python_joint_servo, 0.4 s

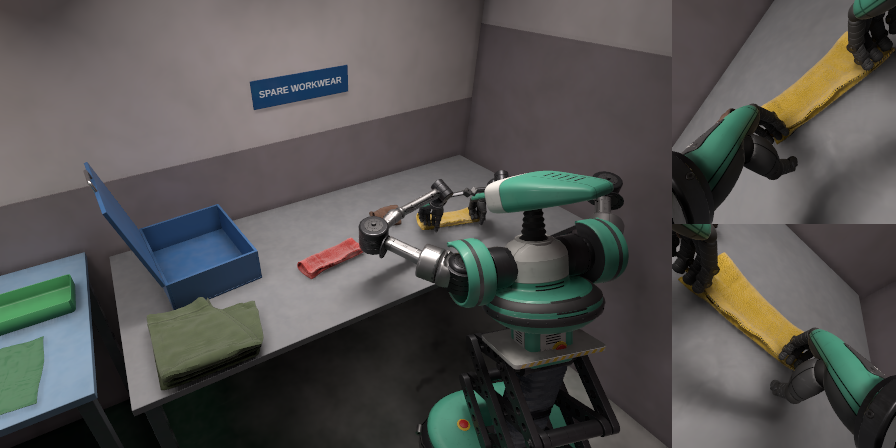R joints 126 43 -97 113 -106 76 -113, 560 -76 39, -11 -1 -99, 99 10 -11, 36, tips 15 22 124, 21 72 125, 4 72 125, -12 73 122, -28 74 109. L joints 117 48 -86 116 70 -81 63, 557 107 41, -10 1 -100, -99 9 10, 36, tips 15 -21 124, 21 -72 125, 4 -73 125, -13 -73 122, -27 -75 109. Torso joints 89. Base. Camera -775 738 1003, 82 -15 -55, -21 -98 -4
right.servo_j([2.206, 0.742, -1.687, 1.968, -1.849, 1.331, -1.966])
right.gripper.move(0.036)
right.move_thumb(0.015, 0.022, 0.124)
right.move_index(0.021, 0.072, 0.125)
right.move_middle(0.004, 0.072, 0.125)
right.move_ring(-0.012, 0.073, 0.122)
right.move_little(-0.028, 0.074, 0.109)
left.servo_j([2.045, 0.844, -1.506, 2.018, 1.220, -1.421, 1.104])
left.gripper.move(0.036)
left.move_thumb(0.015, -0.021, 0.124)
left.move_index(0.021, -0.072, 0.125)
left.move_middle(0.004, -0.073, 0.125)
left.move_ring(-0.013, -0.073, 0.122)
left.move_little(-0.027, -0.075, 0.109)
torso.move(0.089)
base.move(0.000, 0.000, 0.000)

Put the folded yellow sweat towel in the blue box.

right.servo_j([2.280, 0.788, -1.675, 2.067, -1.883, 1.339, -1.910])
right.gripper.move(0.037)
right.move_thumb(0.015, 0.021, 0.124)
right.move_index(0.021, 0.072, 0.126)
right.move_middle(0.004, 0.073, 0.126)
right.move_little(-0.028, 0.075, 0.109)
left.servo_j([2.086, 0.887, -1.463, 2.110, 1.190, -1.437, 1.145])
left.move_index(0.021, -0.073, 0.126)
left.move_middle(0.004, -0.072, 0.125)
left.move_little(-0.028, -0.074, 0.110)
